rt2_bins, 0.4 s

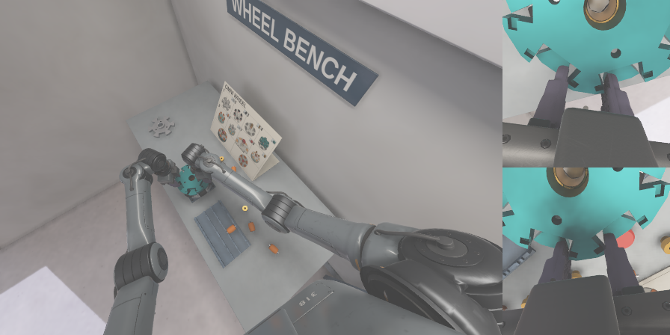R 570 2 952, 0 0 -100, 92 -39 0, 39. L 627 139 951, 0 0 -100, -92 38 0, 39. Base. Camera 212 -30 1693, 36 -21 -91, -50 -87 0

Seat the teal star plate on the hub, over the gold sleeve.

0 128 128 107 128 128 128 184 128 128 107 129 128 128 186 128 128 128
